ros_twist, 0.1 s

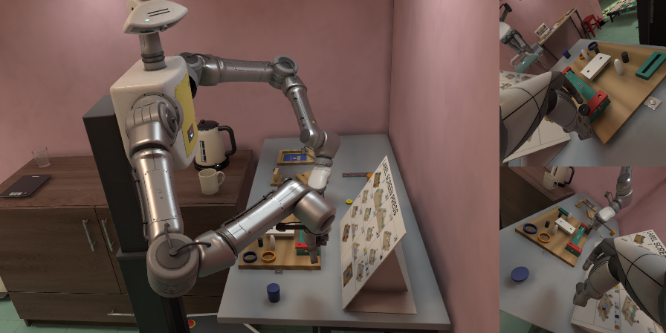R 465 -298 151, 0 0 -100, 13 99 0, 17, tips 16 27 122, 17 75 123, 7 47 80, -11 43 71. L 502 71 65, 0 2 -100, 40 92 2, 17, tips 16 -27 123, 17 -74 124, 7 -47 80, -11 -44 71. Base. Camera 399 -1259 922, -7 89 -45, 99 3 -11

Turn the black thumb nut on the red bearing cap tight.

right_twist: {linear: {x: 0.000, y: 0.000, z: 0.000}, angular: {x: 0.00, y: 0.00, z: 0.00}}
right_gripper: {position: 0.017}
right_thumb: {thumb_x: 0.000, thumb_y: 0.000, thumb_z: 0.000}
right_index: {index_x: 0.000, index_y: 0.000, index_z: 0.000}
right_middle: {middle_x: 0.000, middle_y: 0.000, middle_z: 0.000}
right_ring: {ring_x: 0.000, ring_y: 0.000, ring_z: 0.000}
left_twist: {linear: {x: 0.008, y: 0.007, z: 0.001}, angular: {x: 0.01, y: -0.03, z: 1.05}}
left_gripper: {position: 0.017}
left_thumb: {thumb_x: 0.000, thumb_y: 0.000, thumb_z: 0.000}
left_index: {index_x: 0.000, index_y: 0.000, index_z: 0.000}
left_middle: {middle_x: 0.000, middle_y: 0.000, middle_z: 0.000}
left_ring: {ring_x: 0.000, ring_y: 0.000, ring_z: 0.000}
cmd_vel: {linear: {x: 0.000, y: 0.000}, angular: {z: 0.00}}
